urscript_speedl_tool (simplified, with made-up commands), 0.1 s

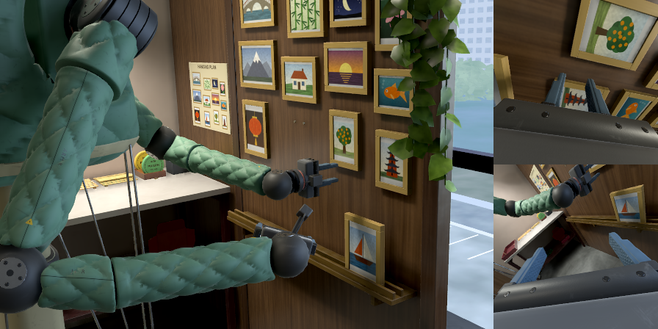R 65 459 1225, 3 16 99, 95 30 -8, 110. L 246 421 1643, 86 0 51, 0 -100 -1, 36. Base. Camera 765, -1 23 97, 100 5 0

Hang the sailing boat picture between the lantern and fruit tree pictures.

right: speedl(in_tool([0.000, 0.000, 0.000, 0.00, 0.00, 0.00]), a=5)
right: rq_move(0)
left: speedl(in_tool([-0.106, -0.200, -0.043, 0.00, 0.00, 0.00]), a=5)
left: rq_move(172)
set_base([0.000, 0.000, 0.00])
